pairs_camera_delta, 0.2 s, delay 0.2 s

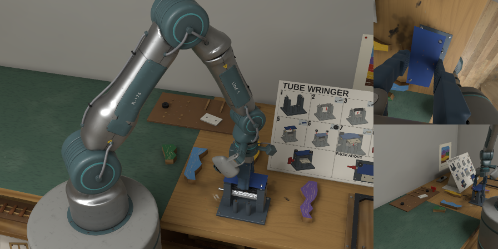R 169 176 1585, 2 80 60, -29 58 -76, 55. Base. Camera 1238, -3 -79 -62

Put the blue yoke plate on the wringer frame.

position x=+0 y=+8 z=+6 rotation rx=+0.1 ry=-0.1 rz=-0.1 grip=-10
